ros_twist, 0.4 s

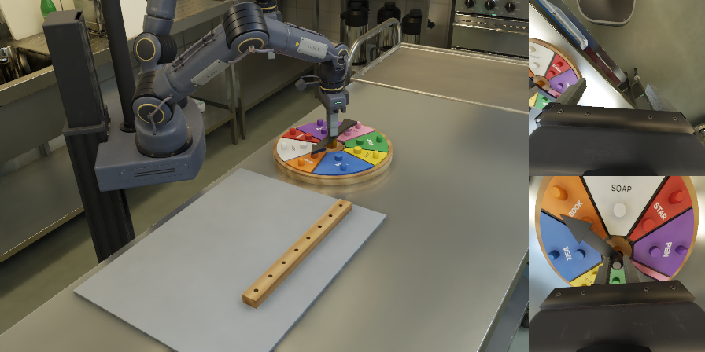R 535 -200 929, 0 0 -100, -3 100 0, 23. L 413 114 1078, 0 0 -100, 0 100 0, 110. Base. Camera 147 -1597 1666, 11 85 -52, 98 -17 -6

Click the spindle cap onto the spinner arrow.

right_twist: {linear: {x: -0.001, y: 0.002, z: -0.027}, angular: {x: 0.00, y: 0.00, z: 0.00}}
right_gripper: {position: 0.000}
left_twist: {linear: {x: -0.001, y: 0.000, z: 0.001}, angular: {x: 0.00, y: 0.00, z: 0.00}}
left_gripper: {position: 0.110}
cmd_vel: {linear: {x: 0.000, y: 0.000}, angular: {z: 0.000}}
